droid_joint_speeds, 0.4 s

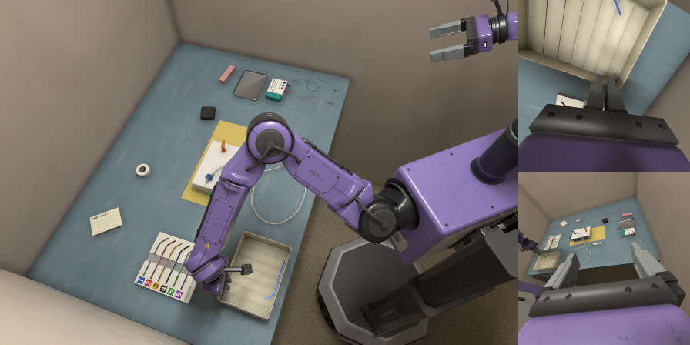R joints 155 80 58 134 112 48 -10, 418 -121 1235, 48 76 -44, 82 -57 -11, 94. L joints 131 30 -76 113 70 -58 -46, 111 612 883, -6 -10 -99, -87 50 0, 10. Torso joints 744. Base. Camera -131 550 1894, 47 -13 -87, -35 -94 -5

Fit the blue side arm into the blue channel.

[0.00, 0.00, 0.00, 0.00, 0.00, 0.00, 0.00, 0.00, 0.21, -0.08, -0.15, 0.54, 0.40, 0.38, 0.19, 0.89, 0.000, 0.000, 0.000, 0.000]
